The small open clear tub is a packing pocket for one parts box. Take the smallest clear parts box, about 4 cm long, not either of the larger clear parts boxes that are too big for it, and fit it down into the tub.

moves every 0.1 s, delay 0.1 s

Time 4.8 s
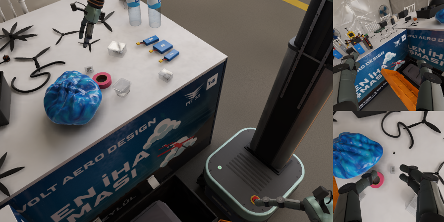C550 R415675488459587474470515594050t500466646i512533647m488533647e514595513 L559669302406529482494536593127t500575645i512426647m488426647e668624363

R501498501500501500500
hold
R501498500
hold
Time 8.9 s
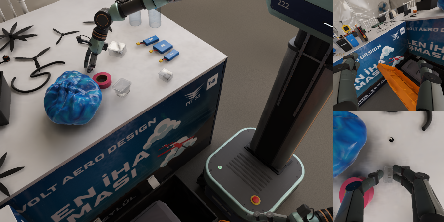C550 R412710486459587474471515595020t500480646i512517647m488517647e509626500 L559694302406529482494536593127t500575645i512426647m488426647e668649363

Rt500506498i500497498m500497498
Rt500510497i500496498m500496498
Ri500495498m500495498
Ri500494498m500494498
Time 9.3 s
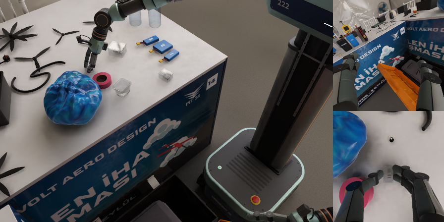C550 R412710486459587474471515595018t500481645i512517646m488517646e509626500 L559694302406529482494536593127t500575645i512426647m488426647e668649363

Ri500493498
hold
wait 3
R502497501
hold
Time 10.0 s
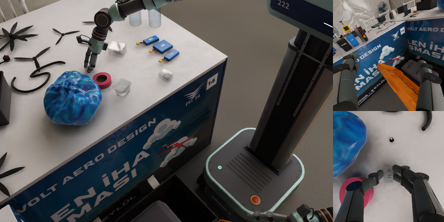C550 R412710486459587474471515595018t500482645i512516646m488516646e509626500 L559694302406529482494536593127t500575645i512426647m488426647e668649363

hold
hold
R501488499501499501500
R503478498503499502500
R506471497507498505500
